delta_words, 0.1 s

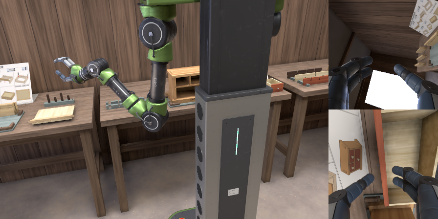R 454 571 1773, 0 100 -1, 26 0 -97, 33, tips 0 -26 145, 12 25 146, -12 25 147. L -530 306 1232, -89 -26 37, -24 97 10, 40, tips 0 29 145, 12 -28 147, -12 -28 147. Base. Camera 1489, -2 41 91, 100 5 0

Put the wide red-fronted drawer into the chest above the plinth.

R left 1 down 23 tipaway 0 close 6t500505499i500496499m500496499 L right 0t500500500i500500500m500500500 B500500500
